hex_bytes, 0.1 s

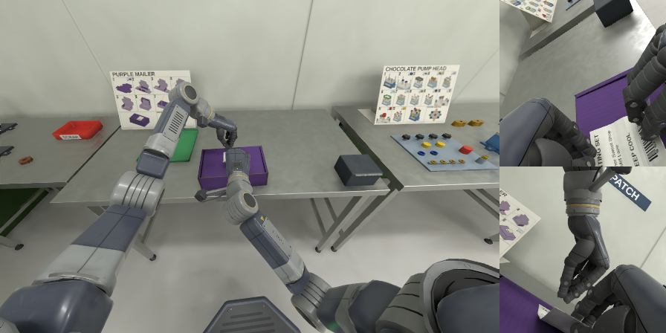R -62 415 448, -9 67 74, -5 -74 67, 0, tips 15 41 123, 21 51 125, 4 53 125, -12 49 121, -27 50 109. L -84 408 530, 1 100 0, -93 1 -38, 0, tips 15 -42 124, 21 -51 126, 4 -50 125, -13 -51 122, -27 -52 109. Base. Head -6 45. Camera 1328, 0 70 71, 100 0 0

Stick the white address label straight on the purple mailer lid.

8037D4819800800800FFF8008008008008008008008008008008008008008008008177F78727F880680DFFF800800800800800800800800800800800800800800800800800800800800
